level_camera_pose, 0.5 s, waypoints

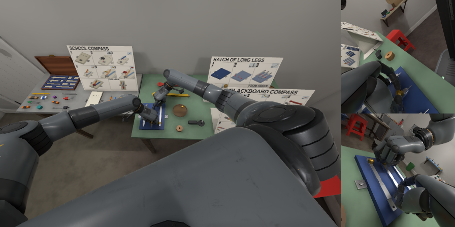R -74 674 441, -12 99 -7, -84 -14 -52, 0, tips 35 77 94, 30 110 121, 6 40 65, -13 38 59. L -119 672 301, 0 100 1, -99 0 15, 3, tips 18 -32 107, 25 -57 109, 6 -45 64, -14 -42 57. Base. Head -24 61. Camera 695, 0 88 48, 100 0 0
R482668360488599493416486448000t500500500i500500500m500500500r500500500 L470668325500600501401500515003t500500500i500500500m500500500r500500500 B500500500 E500500

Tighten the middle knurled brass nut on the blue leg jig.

R482669360488599492416486448000i500497500m500499500 L471668325500600500433500574000t501494498i500506497
